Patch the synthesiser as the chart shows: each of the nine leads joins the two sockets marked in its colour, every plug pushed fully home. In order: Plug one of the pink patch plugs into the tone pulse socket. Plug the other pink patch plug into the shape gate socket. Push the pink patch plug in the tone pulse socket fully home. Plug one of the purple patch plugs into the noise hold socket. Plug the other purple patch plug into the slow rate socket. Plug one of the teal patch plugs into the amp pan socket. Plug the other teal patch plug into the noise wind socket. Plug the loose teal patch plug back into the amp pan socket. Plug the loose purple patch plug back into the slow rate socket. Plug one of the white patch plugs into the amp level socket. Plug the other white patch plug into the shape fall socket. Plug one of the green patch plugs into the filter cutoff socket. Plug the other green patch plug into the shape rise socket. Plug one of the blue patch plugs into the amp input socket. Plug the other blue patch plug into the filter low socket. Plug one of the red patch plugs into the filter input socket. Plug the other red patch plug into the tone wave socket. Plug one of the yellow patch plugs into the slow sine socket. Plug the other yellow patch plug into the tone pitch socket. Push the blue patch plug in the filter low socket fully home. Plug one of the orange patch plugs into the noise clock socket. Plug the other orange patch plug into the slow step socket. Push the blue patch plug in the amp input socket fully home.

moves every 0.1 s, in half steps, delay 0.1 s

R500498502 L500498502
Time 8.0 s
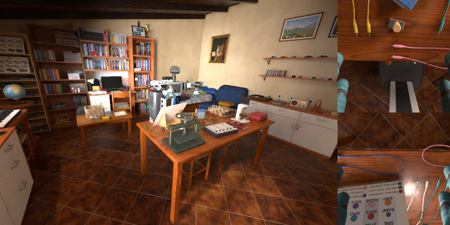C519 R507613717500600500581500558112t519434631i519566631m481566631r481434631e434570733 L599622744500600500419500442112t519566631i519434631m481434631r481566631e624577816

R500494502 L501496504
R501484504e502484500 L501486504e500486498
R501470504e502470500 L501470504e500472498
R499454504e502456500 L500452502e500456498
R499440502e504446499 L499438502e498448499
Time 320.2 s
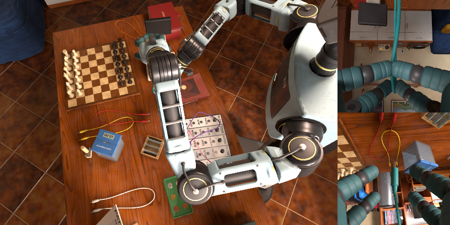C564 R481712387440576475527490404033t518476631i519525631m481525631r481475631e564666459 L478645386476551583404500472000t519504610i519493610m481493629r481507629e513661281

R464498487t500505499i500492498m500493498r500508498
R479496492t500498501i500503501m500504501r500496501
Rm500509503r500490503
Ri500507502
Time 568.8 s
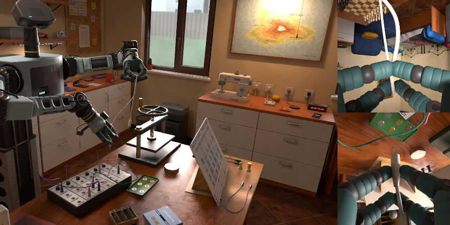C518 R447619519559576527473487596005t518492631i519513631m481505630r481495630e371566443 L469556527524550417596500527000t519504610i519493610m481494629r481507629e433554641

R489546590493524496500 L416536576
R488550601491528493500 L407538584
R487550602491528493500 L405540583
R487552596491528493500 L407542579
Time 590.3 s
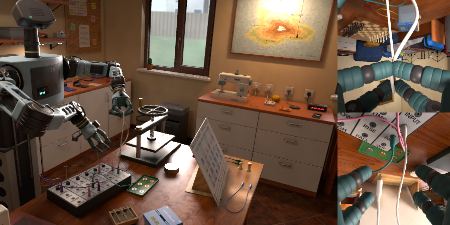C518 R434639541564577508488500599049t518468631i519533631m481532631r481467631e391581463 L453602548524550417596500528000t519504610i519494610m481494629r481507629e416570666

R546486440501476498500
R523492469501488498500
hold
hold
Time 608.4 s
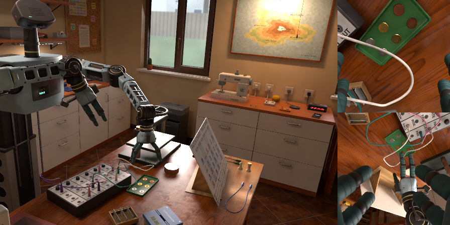C518 R435591504538590521452500588048t518468631i519532631m481532631r481468631e360549439 L482651540504599486596500528112t519566631i519435632m481434631r481565631e436568605

hold
hold
hold
hold
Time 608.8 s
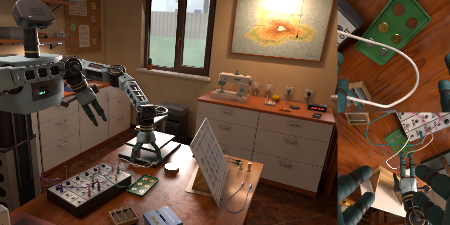C518 R435591504538590521452500588048t518468631i519532631m481532631r481468631e360549439 L482651540504599486596500528112t519566631i519434631m481434631r481566631e436568605

hold
hold
hold
L498464501t500490500i500509500m500509500r500491500
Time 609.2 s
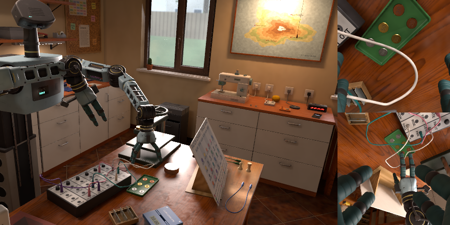C518 R435591504538590521452500588048t518468631i519532631m481532631r481468631e360549439 L482651540504599486596500528112t519566631i519434631m481434631r481566631e436568605

L498426501t500487500i500512500m500512500r500488500
L499386502t500488500r500489500
L497362503t500489500i500510499m500510499r500490499
L497342503t500488496i500510499m500510499r500490499
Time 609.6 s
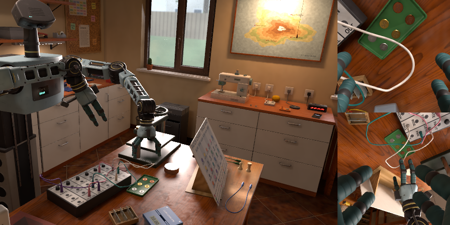C518 R435591504538590521452500588048t518468631i519532631m481532631r481468631e360549439 L482642540505599486596500528093t519554631i519445632m481444632r481555632e436562607

L494334507t500488492i500510497m500511497r500489496
L476344524496496499500t500484484i500511490m500512490r500488489
L455362548488490497500t500485484i500515484m500516484r500482482
L424392578481480493500t500489488i500515484m500515484
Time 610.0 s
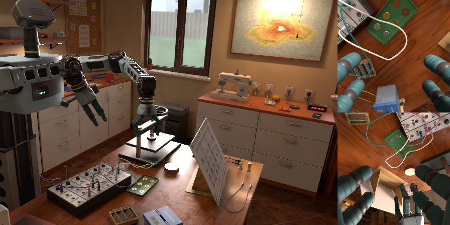C518 R435591504538590521452500588048t518468631i519532631m481532631r481468631e360549439 L481616541505599485596499529065t519538623i519457628m481457628r481542628e436549613

L399414604474474490500t500491492i500512487m500512487r500489488e451440677
L382430620470470489500t500492496i500509491m500509491r500492492
L376438621470470489500t500492498i500508495m500508495r500492496
L390450602475474493500i500509498m500508498r500492498
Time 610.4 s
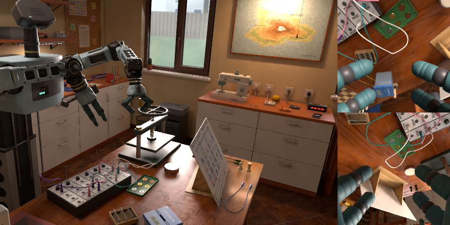C518 R435591504538590521452500588048t518468631i519532631m481532631r481468631e360549439 L467599555515595473591497542034t519523609i519473612m481474612r481526611e429537640

L413462577481480495500t500495498i500505497m500505497r500495497
L448478545488488499500t500499500i500504499m500504499r500496499
Lt500496498i500507496m500507496r500493496
L490498505t500501501i500500501m500500501r500500501
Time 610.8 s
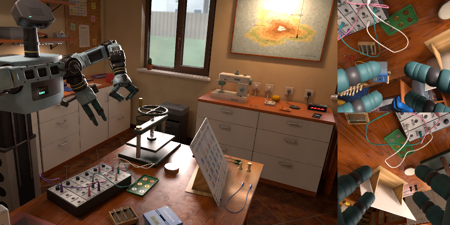C518 R434591505538590521452500588048t518468631i519532631m481532631r481468631e360549439 L452592570525590463584499554020t519517608i519480608m481481608r481519608e416540663

Li500500501m500500501r500501501
Lr500502502
hold
hold
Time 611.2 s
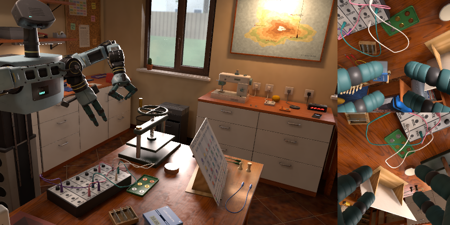C518 R435591504538590521452500588048t518468631i519532631m481532631r481468631e360549439 L451591570524590463584500554019t519518609i519482609m481482609r481518608e415540664

Li500500501m500500501
Lt500506508i500495508m500495508r500505508
Lt500519519i500480519m500480519r500520519
Lt500535521i500463521m500463521r500537521
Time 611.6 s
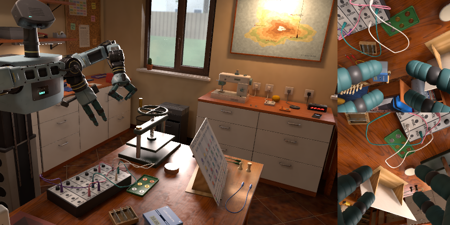C518 R435591505538590521452500588048t518468631i519532631m481532631r481468631e360549439 L451591570524590463584500554026t519522614i519479613m481479613r481521613e415540664

Lt500539513i500462515m500462515r500538515
Lt500526504i500470505m500469505r500531505
Lt500514499
hold
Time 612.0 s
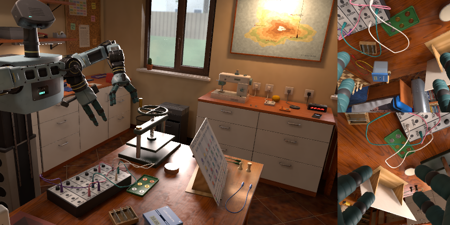C518 R435591505538590521452500588048t518468631i519532631m481532631r481468631e360549439 L451591570524590463584500554108t519562632i519439632m481438632r481562632e415540664

hold
Lt500501500i500499500
Rt500495501i500505501m500505501r500495501
Rt500484503i500516503m500516503r500484503
Rt500476502i500527501m500527501r500473501
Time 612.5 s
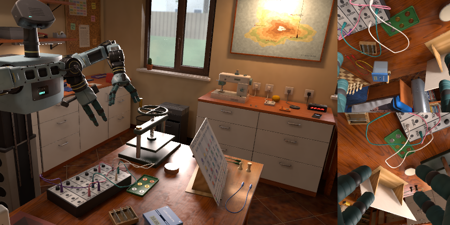C518 R435591505538590521452500588053t518465631i519534632m481534632r481466631e360549439 L451591570524590463584500554112t519566631i519434631m481434631r481567631e415540664

Rt500475500i500529499m500529499r500471499
Rt500481497
Rt500489498
hold
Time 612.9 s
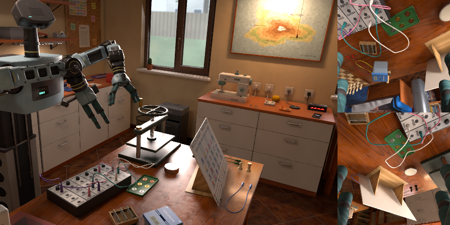C518 R435591505538590521452500588110t518437632i519563632m481563632r481437632e360549439 L451591570524590463584500554112t519566631i519434631m481433631r481567631e415540664

Ri500502499m500502499
Rt500506500i500495500m500495500r500505500 Lt500494500i500506500m500506500r500493500
Rt500512500i500489500m500489500r500511500 Lt500488500i500512500m500512500r500487500
Rt500511500i500489500m500489500r500511500 Lt500488500m500512500
Rt500511499i500490499m500490499r500510499 Lt500489500i500510500m500511500r500489500
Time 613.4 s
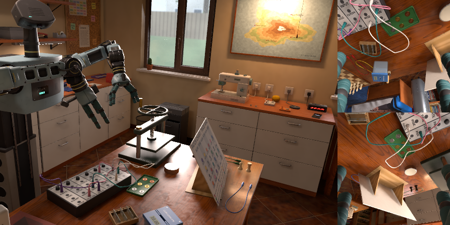C518 R435591505538590521452500588104t518440632i519561632m481561632r481439632e360549439 L451591570524590463584500554104t519560631i519439632m481439632r481560632e415540664

Rt500511499i500490499m500490499r500510499 Lt500488500i500510500m500511500r500489500
Rt500511496i500490499m500490499r500510499 Lt500488500i500510500m500511500r500489500
Rt500513488i500489492m500489492r500512492 Lt500489500i500510500m500511500r500489500
Rt500517482i500487486m500487486r500513486 Lt500488500i500510500m500511500r500489500
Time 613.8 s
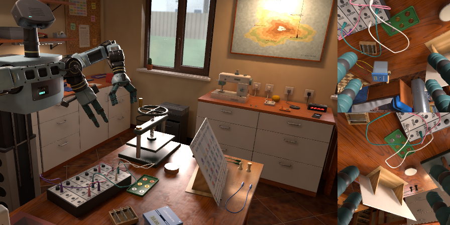C518 R435591505538590521452500588077t518455630i519548631m481548631r481452631e360549439 L451591570524590463584500554076t519545631i519452632m481453632r481547631e415540664

Rt500514485i500484483m500484483r500516483 Lt500495500i500510500m500511500r500489500
Rt500510490i500487486m500487486r500513486 Lt500495500i500510500m500509500r500496500
Rt500508495i500490490m500490490r500510490 Lt500497500i500504500m500504500r500495500
Rt500509497i500491494m500491494r500509494 Li500505500m500503500r500496500
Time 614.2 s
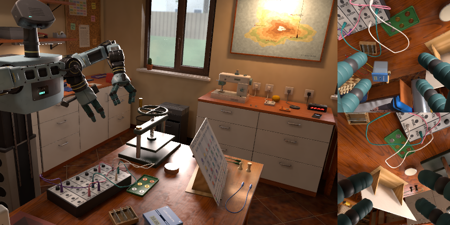C518 R435591505538590521452500588041t518473612i519531615m481531615r481470615e360549439 L451591570524590463584500554056t519535631i519463632m481465632r481536632e415540664

Rt500503499i500491497m500492497r500508497 Lt500493499i500510498m500511498r500488498
Rt500501499i500498499m500498499r500502499 Lt500499500i500503500m500502500r500498500
Rt500506497i500495496m500495496r500505496 Lm500499500
Rt500503499i500497499m500496499r500504499 Li500497500
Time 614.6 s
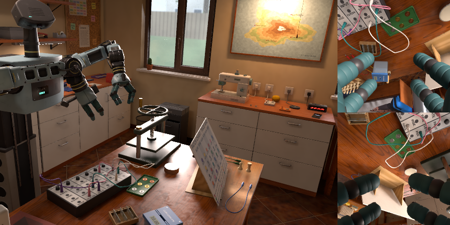C518 R435591505538590521452500588026t519479609i519521610m481522610r481478610e360549439 L451591570524590463584500554043t519529631i519471631m481472631r481529631e415540664

Rt500505497i500491495m500491495r500509495 Lm500498500r500502500
Rt500499501i500498501m500498501r500501501
Rt500504499i500495498m500495498r500505498
Rt500498502i500502502m500502502r500498502
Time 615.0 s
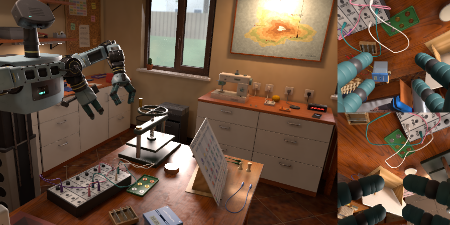C518 R435591505538590521452500588014t519485607i519515607m481515607r481485607e360549439 L451591570524590463584500554048t519532631i519468631m481468631r481532631e415540664

Ri500502502m500502502r500498502
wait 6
R496500499
hold
hold
hold
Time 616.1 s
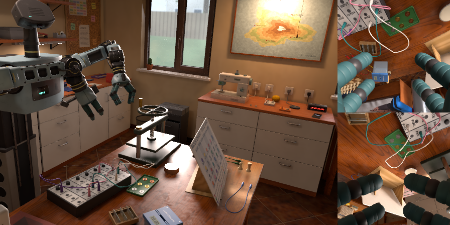C518 R435591504538590521452500588019t519482609i519518609m481518609r481482609e360549439 L451591570524590463584500554048t519532631i519468631m481468631r481532631e415540664

hold
B500503500
B499508499
R499498504 B499514497
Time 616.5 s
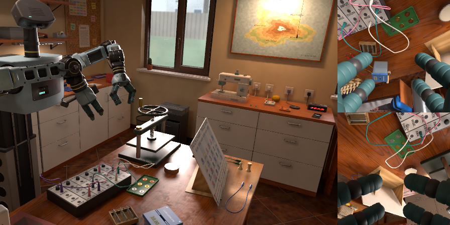C518 R435592505538590521452500588019t519482609i519518609m481518609r481482609e360549439 L451591571524590463584500554048t519532631i519468631m481468631r481532631e415540664

B499520496
B498526496
B497532495
B497537494
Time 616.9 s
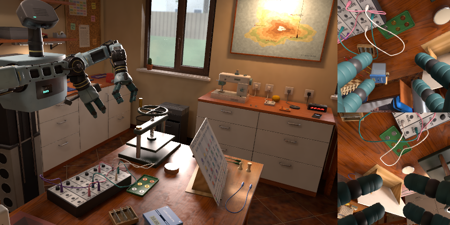C518 R436592513538590521453500588019t519482609i519518609m481518609r481482609e360549447 L453591578523590463585500553048t519532631i519468631m481468631r481532631e417540671

B497542493
B497546492
B496550491
B496555491
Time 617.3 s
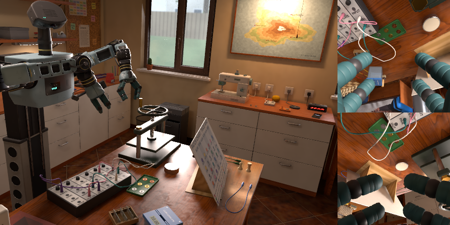C518 R438591529539590520455500589019t519482609i519518609m481518609r481482609e361549464 L457591594523590462586500551048t519532631i519468631m481468631r481532631e423540687

B496559490
B496562489
B495564489
B495567489
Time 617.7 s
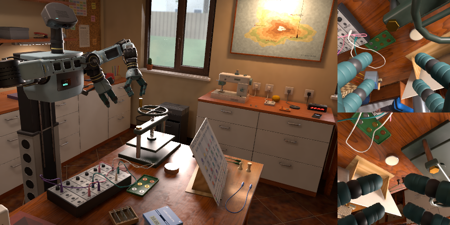C518 R441591551539590519458500591019t519482609i519518609m481518609r481482609e362549487 L462591615521590462587500549048t519532631i519468631m481468631r481532631e431540708

B496569488
B496570488
B495571488
B495571488
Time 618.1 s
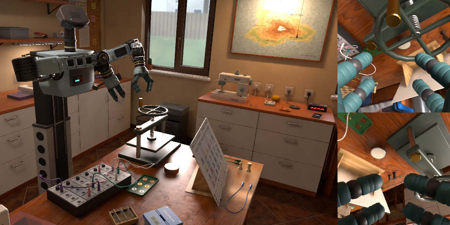C518 R447591576540590517461500592019t519482609i519518609m481518609r481482609e365549515 L470591640520590461589500545048t519532631i519468631m481468631r481532631e441540733

B495571488
B495570488
B495569488
B495568489
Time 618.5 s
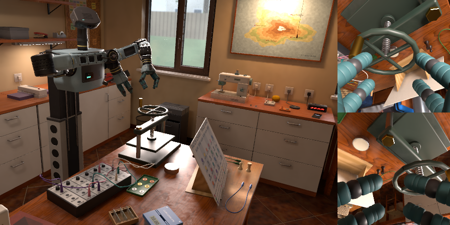C518 R453591602541590516464500593019t519482609i519518609m481518609r481482609e369549544 L478591665519590460591500542048t519532631i519468631m481468631r481532631e453540759

B495566489
B496563489
B496560490
B496556491
